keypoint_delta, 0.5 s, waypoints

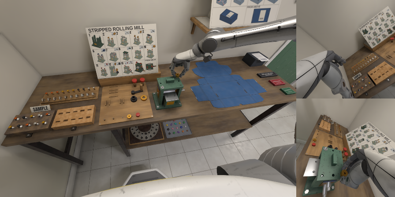R 169 422 511, 1 100 -1, -93 1 37, 16, tips 16 35 134, 26 67 135, 7 67 135, -11 47 60. L -569 153 220, 0 100 0, 16 0 -99, 104, tips 9 10 133, 25 -112 135, 6 -113 135, -11 -113 131. Base. Head -9 51. Camera 599, 0 78 62, 100 0 0

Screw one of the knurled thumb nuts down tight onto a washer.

R500501499476500496522499506t501522493i499489496m499490496r500500500 L501500501500500500500499500 B500500500
